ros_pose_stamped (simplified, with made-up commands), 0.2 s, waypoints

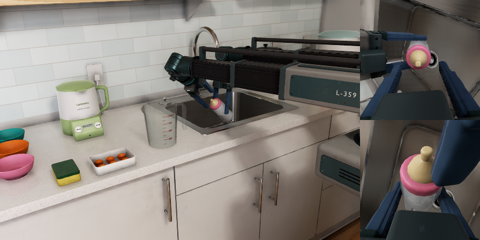R 769 101 938, -2 12 -99, 98 21 0, 54. L 756 176 1008, 15 -70 -70, -37 62 -70, 62. Camera -271 901 1386, 81 -46 -35, -51 -86 -4
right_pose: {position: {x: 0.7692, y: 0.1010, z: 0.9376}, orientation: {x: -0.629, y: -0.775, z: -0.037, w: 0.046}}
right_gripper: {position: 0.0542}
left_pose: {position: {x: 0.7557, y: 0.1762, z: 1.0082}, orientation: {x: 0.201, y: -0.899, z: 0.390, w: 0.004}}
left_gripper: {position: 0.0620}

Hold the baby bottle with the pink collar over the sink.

right_pose: {position: {x: 0.7691, y: 0.1017, z: 0.9375}, orientation: {x: -0.629, y: -0.775, z: -0.037, w: 0.046}}
right_gripper: {position: 0.0475}
left_pose: {position: {x: 0.7558, y: 0.1771, z: 1.0081}, orientation: {x: 0.201, y: -0.899, z: 0.390, w: 0.004}}
